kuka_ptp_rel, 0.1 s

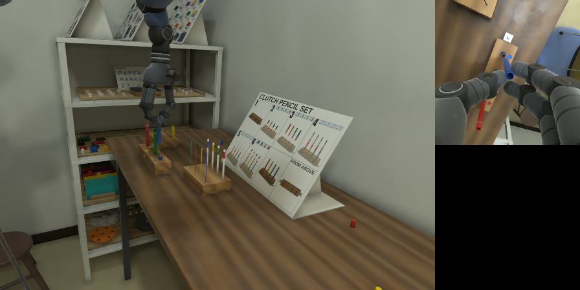R joints 118 20 -114 117 -69 22 -6, 619 -25 182, -8 -6 -100, -98 -16 9, 0, tips 0 -11 176, 15 14 178, -15 6 176. Torso joints 629. Base. Camera 178 -846 412, 62 72 -32, 77 -64 5

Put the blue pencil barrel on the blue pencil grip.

PTP_REL {A1 -0.26, A2 0.01, A3 -0.13, A4 0.02, A5 0.09, A6 -0.32, A7 -0.01}
